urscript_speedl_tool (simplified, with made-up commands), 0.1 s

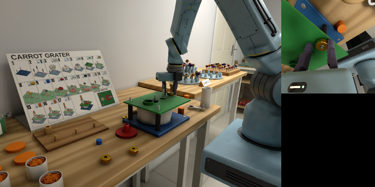R 145 220 796, 0 100 1, 96 0 28, 37. Camera 328, 0 28 96, 100 -2 0

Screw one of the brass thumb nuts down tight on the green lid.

speedl(in_tool([0.019, 0.013, 0.006, 0.01, 0.00, -1.40]), a=5)
rq_move(124)
